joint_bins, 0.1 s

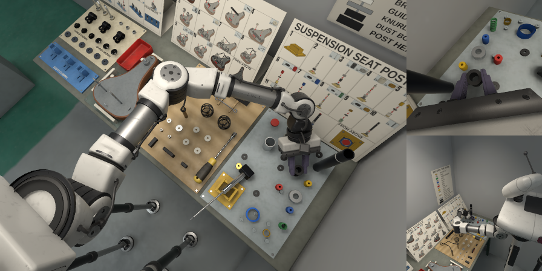R joints -15 81 102 79 -129 -66 -95, 657 -357 45, -49 -50 -71, -71 71 -1, 29. Torso joints 658. Base. Camera 423 -232 790, 19 26 -95, 60 -80 -9

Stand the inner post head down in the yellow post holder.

121 134 128 140 125 129 124 0 128 128 128 128
